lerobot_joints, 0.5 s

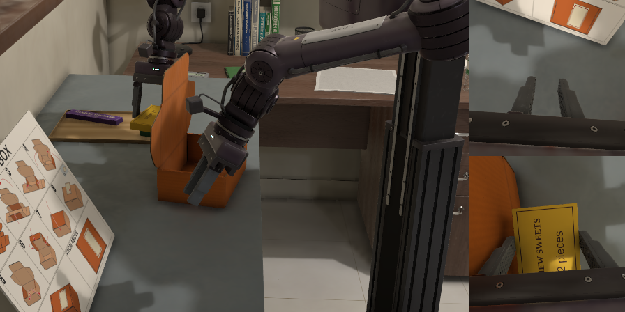R joints 77 63 -98 107 -52 -8 76, 478 -220 139, 21 27 -94, 80 -60 1, 84. L joints 79 63 -102 111 -44 -30 119, 529 244 161, 51 -6 -86, -12 -99 0, 30. Torso joints 833. Base. Camera 887 1387 739, -33 -86 -39, -94 35 2
{"right_j1.pos": 76.6, "right_j2.pos": 63.2, "right_j3.pos": -98.3, "right_j4.pos": 106.7, "right_j5.pos": -52.2, "right_j6.pos": -7.6, "right_j7.pos": 75.6, "right_grip.pos": 76, "left_j1.pos": 79.0, "left_j2.pos": 63.4, "left_j3.pos": -101.9, "left_j4.pos": 111.0, "left_j5.pos": -44.0, "left_j6.pos": -30.2, "left_j7.pos": 119.2, "left_grip.pos": 27, "t1.pos": 833.3, "forward.pos": 0.0, "left.pos": 0.0, "turn_left.pos": 0.0}

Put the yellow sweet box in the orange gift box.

{"right_j1.pos": 73.8, "right_j2.pos": 57.3, "right_j3.pos": -102.7, "right_j4.pos": 119.7, "right_j5.pos": -49.1, "right_j6.pos": -20.2, "right_j7.pos": 85.0, "right_grip.pos": 74, "left_j1.pos": 79.0, "left_j2.pos": 63.4, "left_j3.pos": -101.8, "left_j4.pos": 111.1, "left_j5.pos": -44.2, "left_j6.pos": -30.2, "left_j7.pos": 119.3, "left_grip.pos": 27, "t1.pos": 832.6, "forward.pos": 0.0, "left.pos": 0.1, "turn_left.pos": 0.0}
